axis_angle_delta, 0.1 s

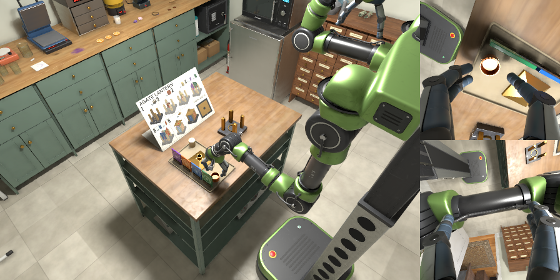R 276 -202 1552, 0 0 -100, 100 0 0, 126, tips 0 -75 146, 12 74 147, -12 74 147. L 496 291 932, 0 0 -100, 87 49 0, 59, tips 0 39 146, 12 -38 147, -12 -38 147. Base. Camera -106 806 2025, 52 -42 -74, -66 -75 -3

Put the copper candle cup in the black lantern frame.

right position: -0.1 0.0 0.0; rotation: -0.23 -0.96 0.16 0.1
left position: -0.1 0.0 -0.6; rotation: -0.30 0.95 0.00 0.8; gripper: 6.0; thumb: 0.0 0.0 0.0; index: 0.0 0.0 0.0; middle: 0.0 0.0 0.0
base: 0.0 0.0 0.0
